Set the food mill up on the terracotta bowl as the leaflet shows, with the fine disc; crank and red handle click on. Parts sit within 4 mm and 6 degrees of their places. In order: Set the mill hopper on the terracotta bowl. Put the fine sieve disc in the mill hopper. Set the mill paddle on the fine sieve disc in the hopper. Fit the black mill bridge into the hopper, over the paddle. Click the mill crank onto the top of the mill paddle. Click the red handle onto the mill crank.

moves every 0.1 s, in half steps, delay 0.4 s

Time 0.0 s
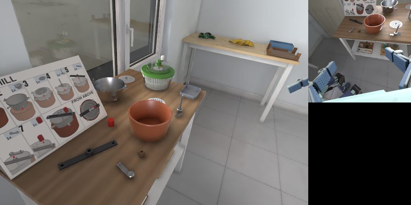C533 R614558357423564504505500600138e630458296

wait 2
B501498501
B503495502
B505492502
B506490502
B507488503
B508486504
B510483505
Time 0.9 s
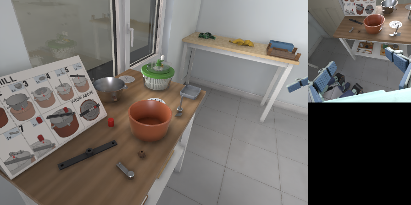C533 R614558358423564503504500600138e630458297

B511481506
B512479506
B513478507
B515475507
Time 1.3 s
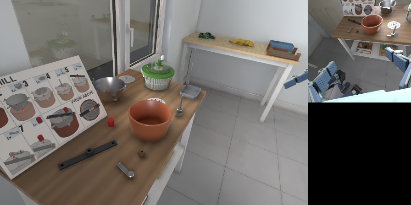C533 R615558364423564503503500600138e631458302

B516474508
B517472508
B517470509
B518469509
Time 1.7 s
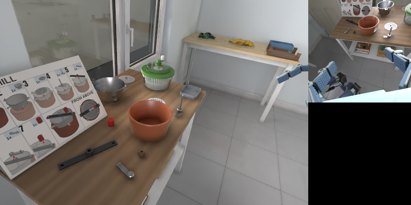C533 R615558375423564501501500600138e633458313

B520467510
B521466510
B521465510
B521464510
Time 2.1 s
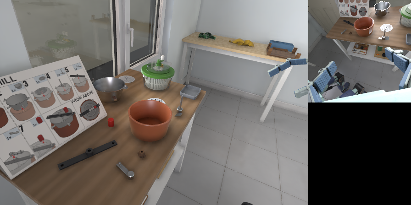C533 R616558389423564499499500600138e635458327

B522463511
B523462512
B523461512
B523461511
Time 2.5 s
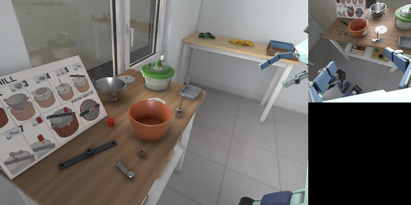C533 R616558406423564497496500600138e637458344

B523461511
B523461511
B523461512
B523461512
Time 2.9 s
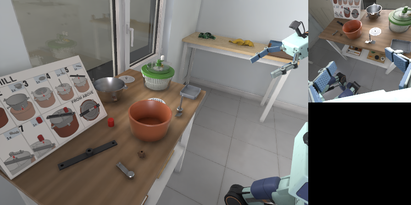C533 R616558425423564494492500600138e639458364

B523462511
B524461511
B523462511
B522463511
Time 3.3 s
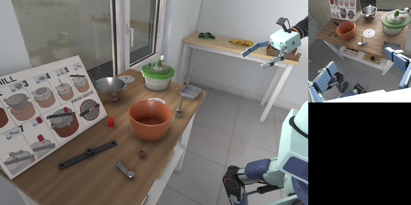C533 R615558444424564491488500599138e641458384

B521464511
B521464511
B521465510
B520468509
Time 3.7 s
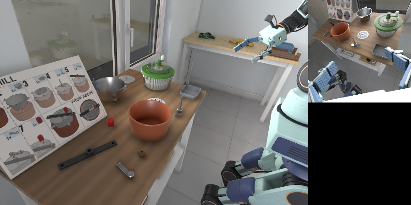C533 R613558463424564488485500599138e641458403

B518469509
B518470509
B517472508
B516474508
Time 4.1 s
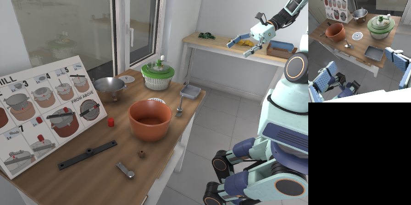C533 R611558480424564486482500598138e641458422

B514475508
B513477507
B512479506
B511481505
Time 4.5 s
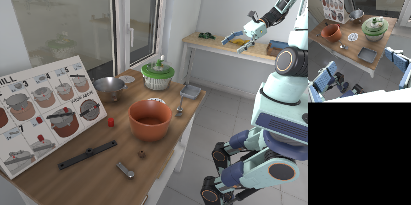C533 R609558494425564484479500598138e640458437

B510483505
B509486504
B507488503
B506490503
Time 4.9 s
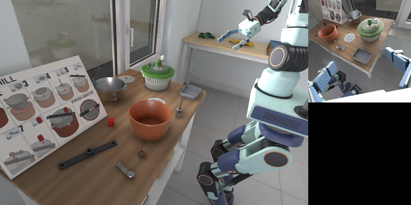C533 R607558504425564482477500597138e639458449

B504492503
B503495502
hold
hold
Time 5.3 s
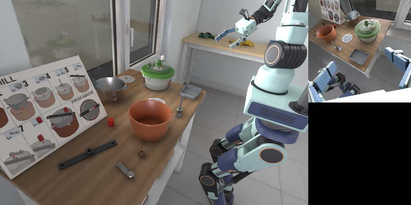C533 R606558511425564482476500597138e639458457

hold
hold
hold
R479500494500500500493
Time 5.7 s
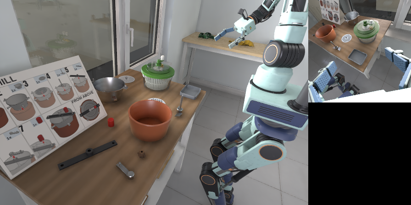C533 R606558513425564481476500597138e638458459

R457502487500500500481
R436502481500502500500
R422504477497506500472
R411504474496512501500
R403506470493516501482
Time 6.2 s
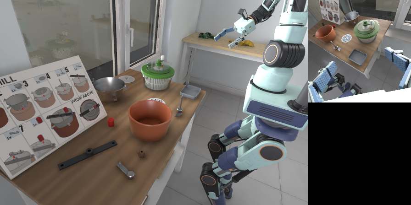C533 R604558512425564481476500597138e638458459

R400506470493518501500
R400508473493520501475
R401510474493522501500
R400512473493522501476
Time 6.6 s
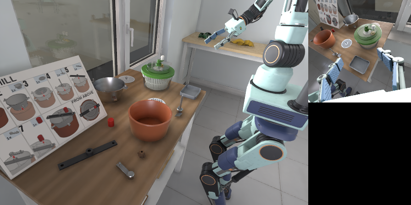C533 R587559508425564483480502598104e636457453

R401512472493520501500
R400514473493522501476
R400516473493522501500
R401516474491520502489
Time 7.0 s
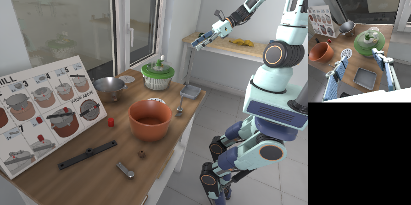C533 R565561502423563491494508600073e633455446

R401518474491520502500
R401520474493522501500
R401522474493522501500
R402524476493520501500
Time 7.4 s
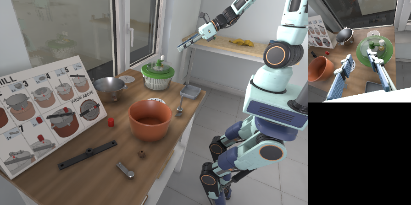C533 R543564496422563500510513599043e629456445

R401530477493520501500
R402532476493522501500
R404536475491522502500
R407540478491520502500
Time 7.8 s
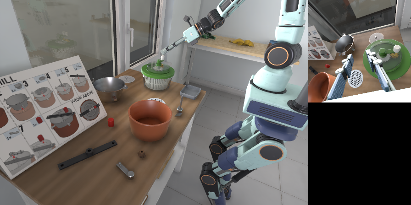C533 R521568491422562508525519595041e621458449

R411544482493518501500e401540459
R416546485496516501500e402546445
R426544488e416548451
R437544494501506502500e428548462
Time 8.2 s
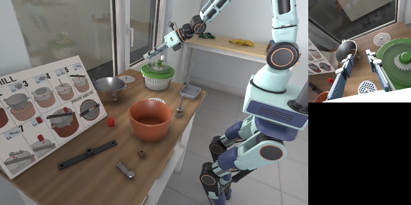C533 R500576485424563516539525588041e604463452

R449542496e442544473
R461540497e452542481
R470536499e462536483
R480528501e469528482
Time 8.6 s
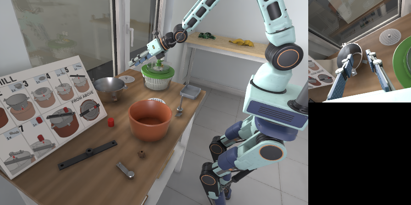C533 R482586481426564521548528583041e584473443

R489516499e481516487
Re493506495
hold
hold
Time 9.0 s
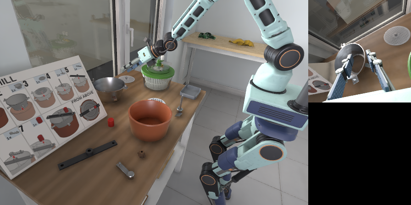C533 R473595481426563523549528582041e573481438

R489514509500500500492e486516499
R479530518e472534498
R473540521e464546492
R472544519e461552486
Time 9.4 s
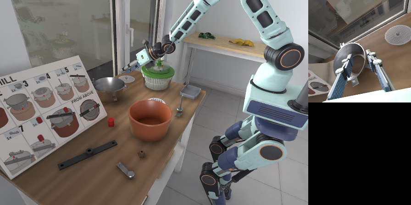C533 R471597481426563523549528582041e571484437

R474542512501500502500e463552482
R476540505e468548478
R480534501e475540480
R484528500e481532487
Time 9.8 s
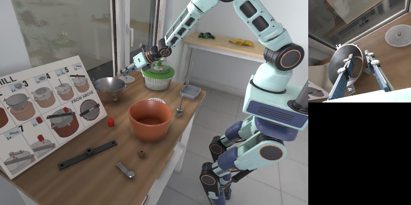C533 R467603484426563523549528582033e566490436

R489520499
R493514501
hold
R500502500
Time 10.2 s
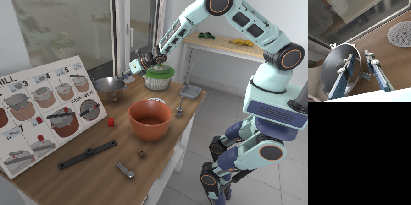C533 R461612485426563523549528583033e559500433

R500500500500500500466
hold
hold
hold
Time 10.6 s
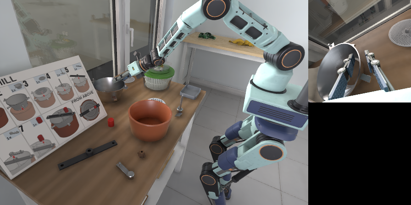C533 R460614485426563523549528583033e557504432

hold
hold
hold
hold
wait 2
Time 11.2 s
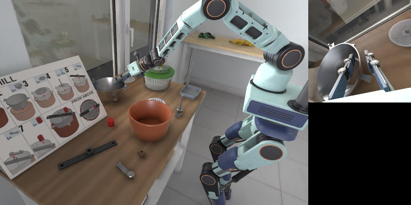C533 R460614485426563523549528583028e557504432

hold
hold
hold
hold
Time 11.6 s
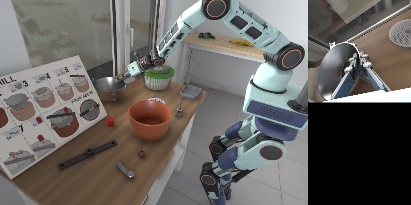C533 R460614485426563523549528583005e557504432

R502484499
R502464499
R499440496498498501500
R503424495498494501500
R508412488498488501500
R513406481498482501500
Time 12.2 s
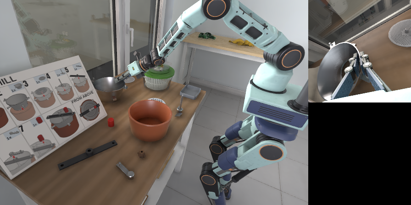C533 R460614486426563523549527583005e557503432

R516402473498480501500
R522402465498478501500
R530412453497478503500
R537422445498478504500e570446514
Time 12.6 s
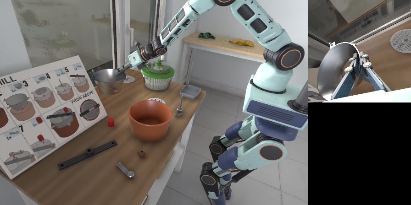C533 R461598484425563520545527585005e565491436

R542434432498476501500e565452496
R547446423498478501500e563458490
R551462419498480501500
R554476416497478500500
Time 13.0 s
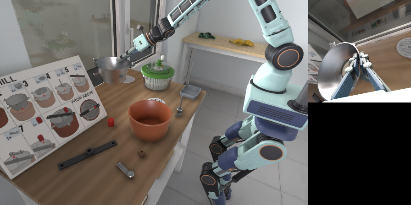C533 R466578476423563507531527591005e581475445

R556490412497478500500
R558500411497478500500
R559510409497478500500
R556518412497478500500
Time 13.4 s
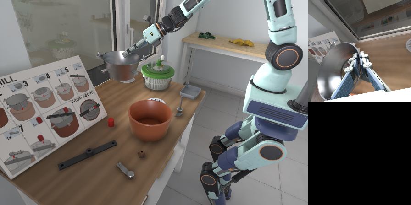C533 R476566461422562495515527595005e595466443

R553528417500480500500
R550534420499480498500
R546538428497484500500
R538540443497490500500
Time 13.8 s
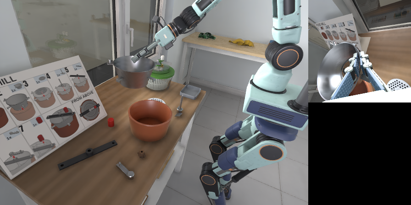C533 R489566441424563482500527596005e604461439

R532544454499494498500
R524542463
R519540476
R511536485
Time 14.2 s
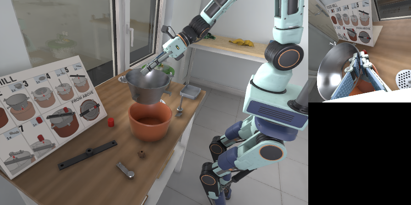C533 R499572424427562472486527595005e606460436

R505520493
R502506499
hold
R500498500497500500500
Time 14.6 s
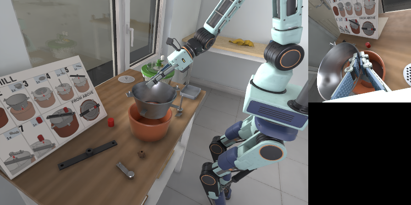C533 R505582416428562470484527595005e601462433

hold
hold
R509492513
R518484530
